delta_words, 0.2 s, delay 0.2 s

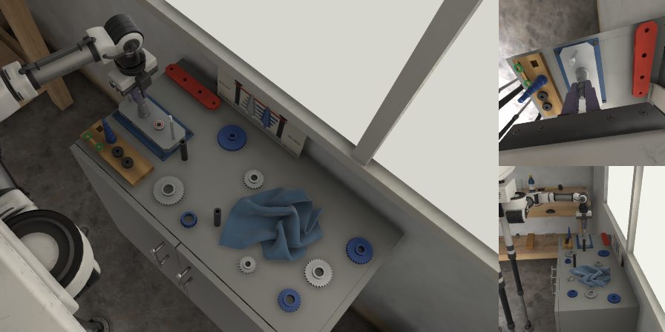R -209 970 662, 0 100 1, 67 0 75, 12. Base. Camera 1081, 7 90 44, 100 -7 0

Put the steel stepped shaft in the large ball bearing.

R open 13
